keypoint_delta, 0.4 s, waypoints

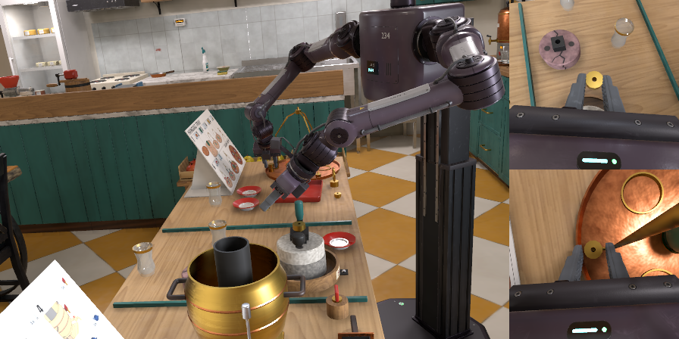R 10 614 1989, 9 86 50, 98 0 -19, 31. L -11 459 1157, -64 71 29, 41 0 91, 22. Base. Camera 651, -3 30 95, 100 10 0

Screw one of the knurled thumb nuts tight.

R505500499504500496475500509 L499500500497500492505500509 B500500500
